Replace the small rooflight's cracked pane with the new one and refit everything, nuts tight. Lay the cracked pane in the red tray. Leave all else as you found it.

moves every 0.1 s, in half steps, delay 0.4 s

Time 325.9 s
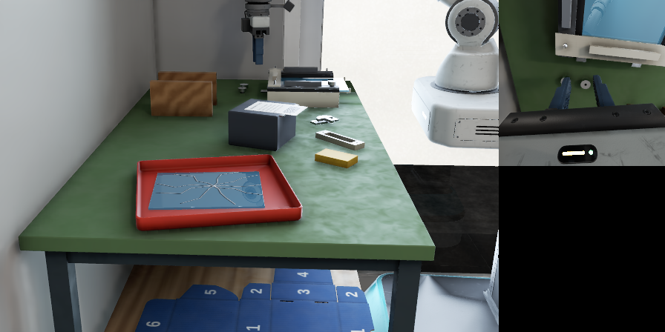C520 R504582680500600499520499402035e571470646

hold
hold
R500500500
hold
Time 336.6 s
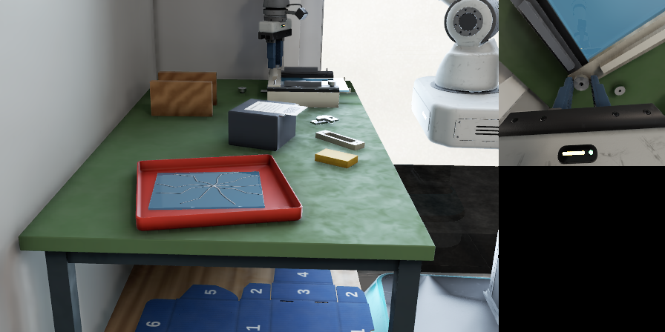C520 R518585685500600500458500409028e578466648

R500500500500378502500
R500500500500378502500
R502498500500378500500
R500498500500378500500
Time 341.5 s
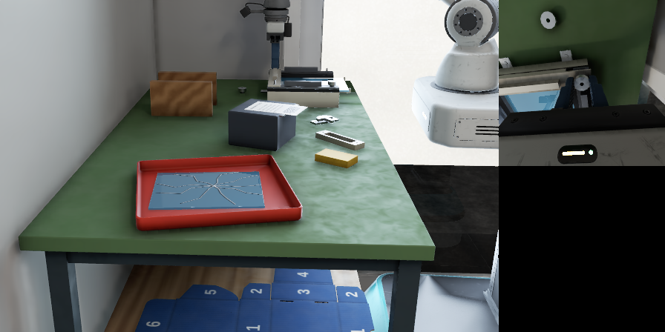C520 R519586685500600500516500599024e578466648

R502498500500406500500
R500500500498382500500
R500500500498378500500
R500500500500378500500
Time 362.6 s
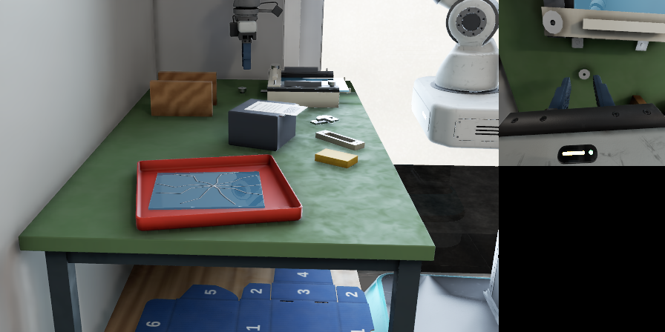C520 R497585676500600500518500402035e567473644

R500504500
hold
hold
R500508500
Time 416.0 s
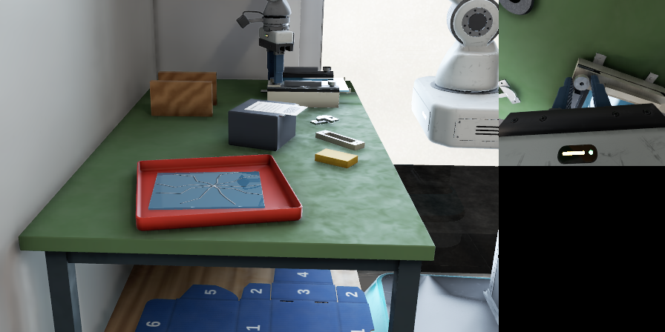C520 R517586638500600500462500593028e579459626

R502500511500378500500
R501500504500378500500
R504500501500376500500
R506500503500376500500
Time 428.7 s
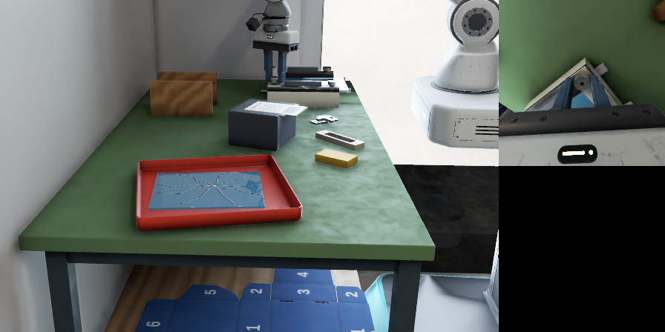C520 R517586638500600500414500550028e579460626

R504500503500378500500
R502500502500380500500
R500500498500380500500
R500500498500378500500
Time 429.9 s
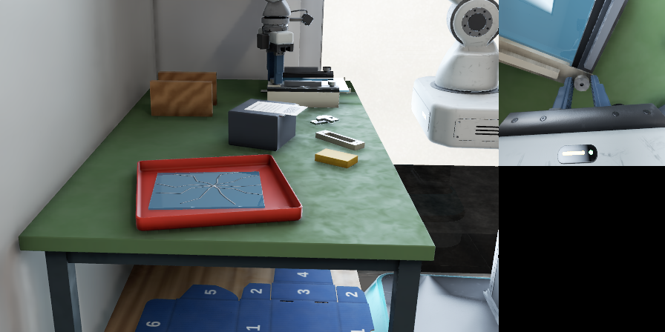C520 R517586638500600500551500414028e579460626

hold
hold
hold
hold
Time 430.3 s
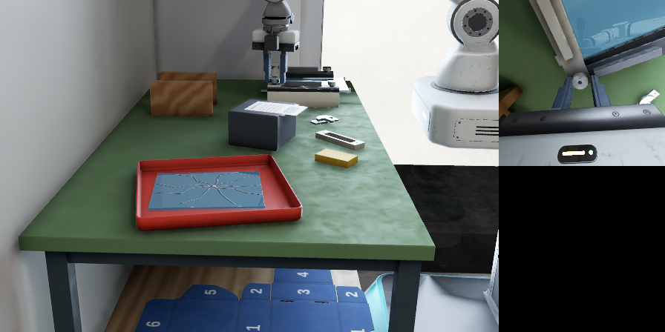C520 R517586637500600500595500467028e579460626

hold
R505500515502550498500
R505500515502600498500
R508500514502622498500
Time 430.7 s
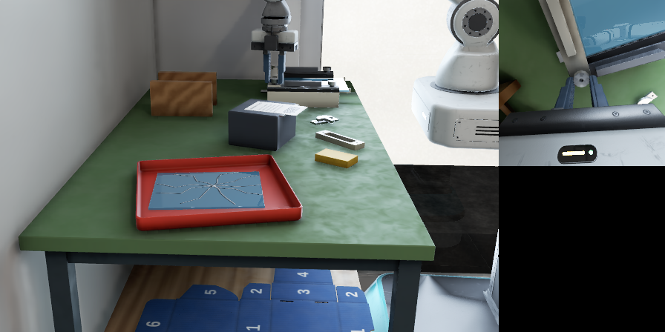C520 R516586636500600499597500474024e578460625

R510500512503624496500
R512500510503624496500
R515500509503624494500
R515500505501624494500
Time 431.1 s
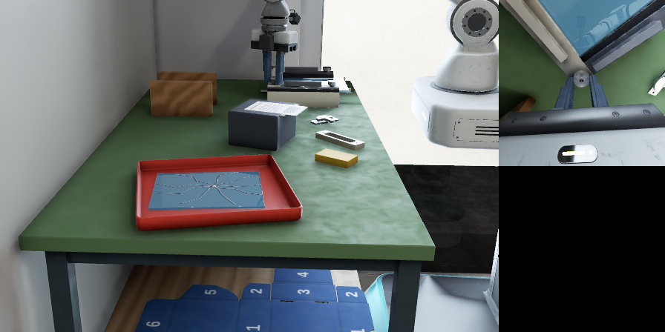C520 R516586637499600499576500435024e578460626

R516500501501624494500
R516500499499622494500
R515500495499624496500
R514500492499624496500
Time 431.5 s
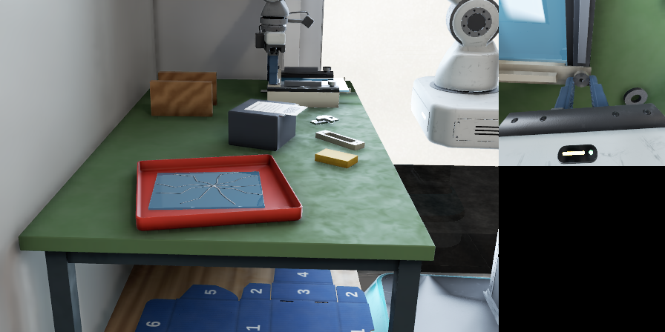C520 R515586638498600499509500400024e578460626

R512500490497624495500
R510500488497624495500
R507500487496624497500
R505500487496624497500
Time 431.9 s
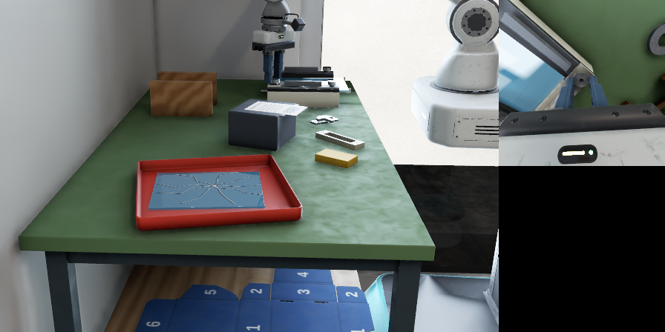C520 R516586640498600501422499438024e579460626

R501500486496624497500
R499500485496624499500
R498500498500476500500
hold
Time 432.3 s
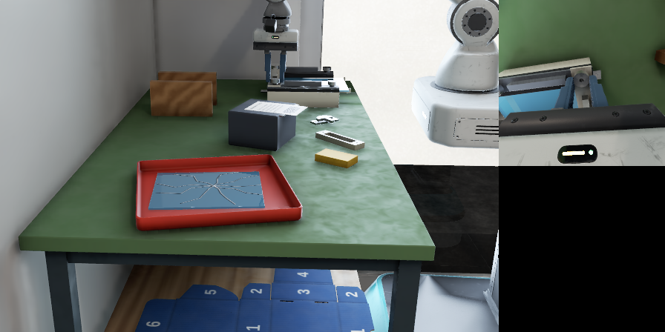C520 R517586640499600501402499521024e579460626

hold
hold
hold
R501500504500532500500
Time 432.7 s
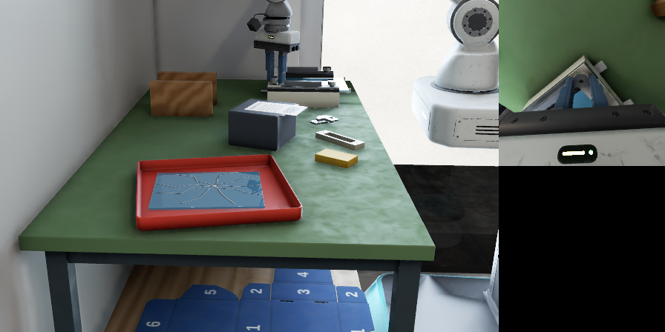C520 R518586639500600501420499560024e579459626

R501500504500558500500
R501500504500546500500
hold
R501500504500508500500
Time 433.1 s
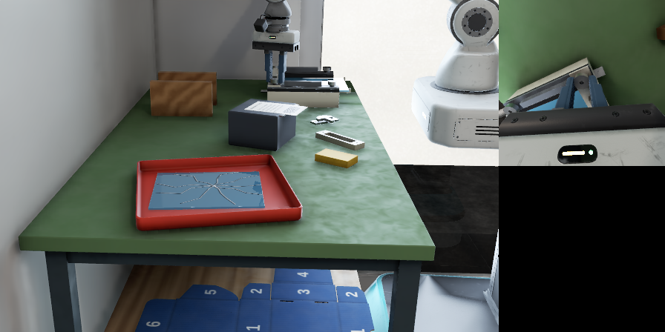C520 R517586639499600501409499541022e579460626

hold
hold
R501500506500522500500
R501500506500538500500
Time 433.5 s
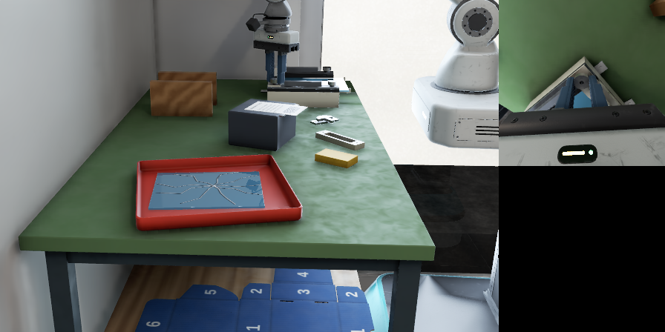C520 R517586639500600501421499562022e579460626

R501500506500530500500
R499500506500514500500
hold
hold
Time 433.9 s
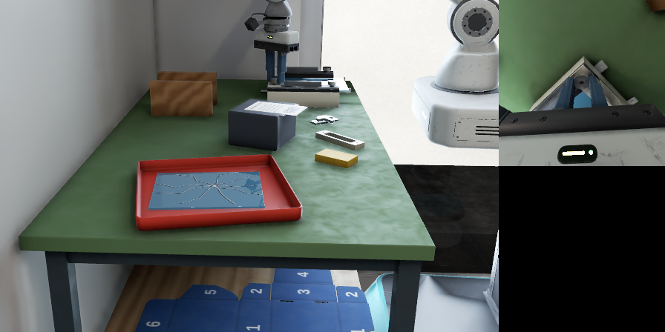C520 R517586639500600500427499569022e579460626

R500500502500500500500
hold
hold
hold
R500500502500500500510
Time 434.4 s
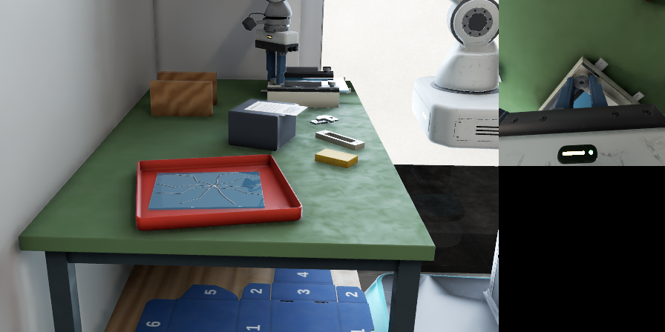C520 R517586639500600500433499574022e579460626

R500500502500500500506
hold
hold
hold
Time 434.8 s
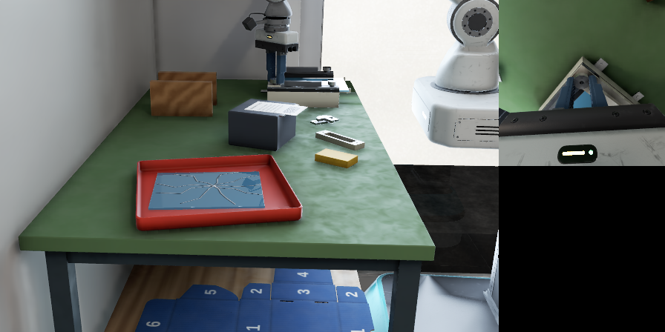C520 R517586639499600500433499574022e579459626

hold
hold
hold
R500492502500506498500
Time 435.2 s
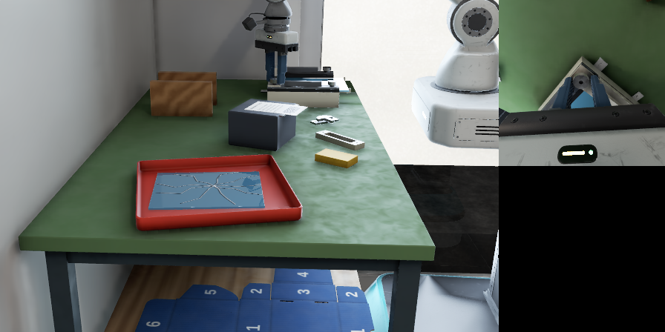C520 R517586639499600500433500574028e579460626

R501482504500510498500
R504466503500508498500
R508450500500504500540
R522436494500502500540
R536428491500500500540
R549420489500500500540
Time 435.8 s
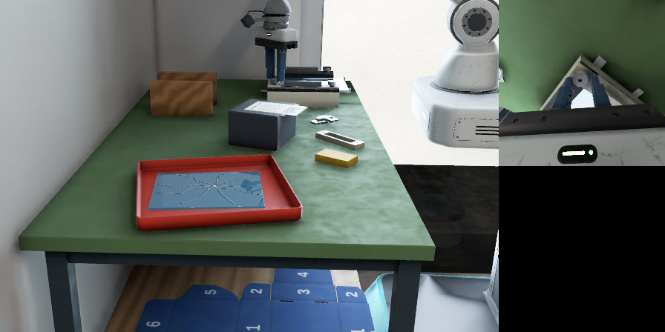C520 R517584640501600500436500577028e580459626

R558418486500500500540
R558420485500500500540
R554428486500500498540
R538446491500500498540
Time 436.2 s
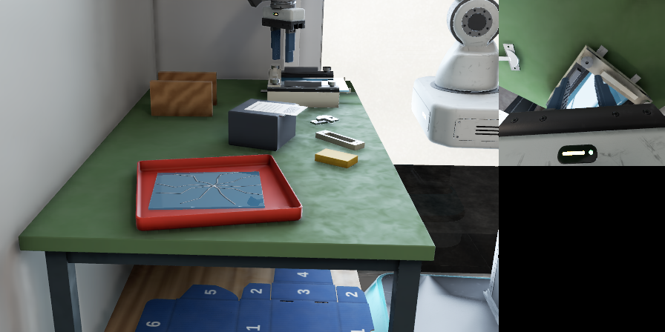C520 R523570638500600500437500578043e590453624

R525466495500500498535
R511484498
hold
hold
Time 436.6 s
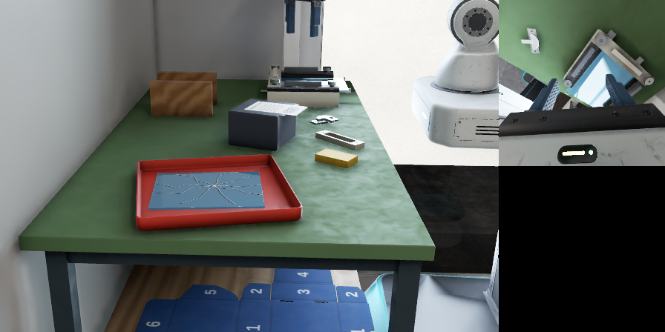C520 R535554635500600501437500578079e609446619

hold
hold
hold
hold
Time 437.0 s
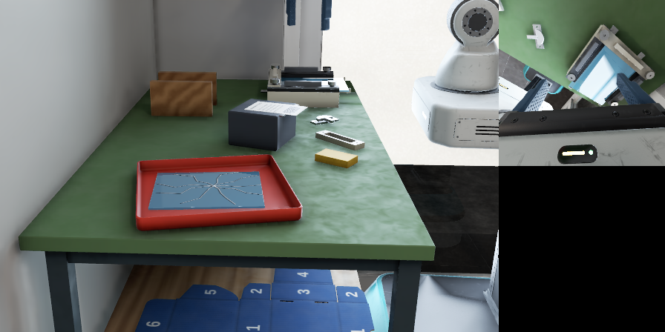C520 R537551635501600501437500578110e614445618

hold
hold
hold
hold
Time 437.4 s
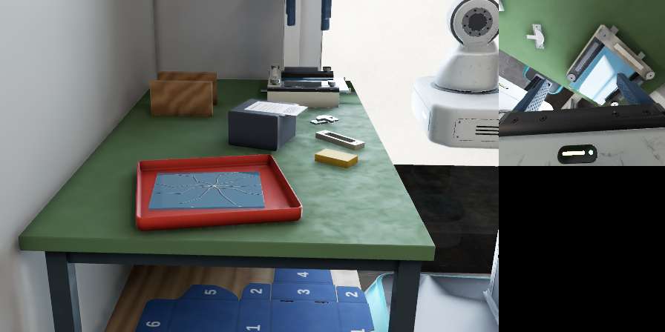C520 R537551635501600501437500578110e614445618

hold
hold
hold
hold
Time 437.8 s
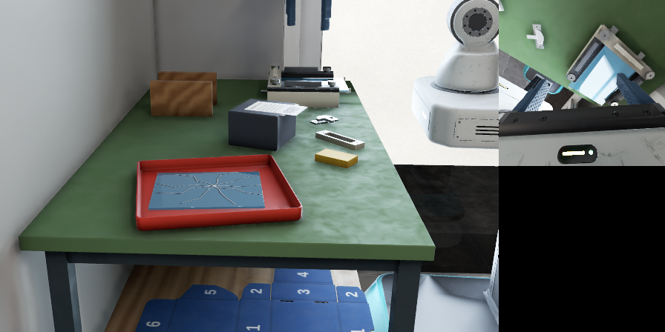C520 R537551635501600501437500578110e614445618

done
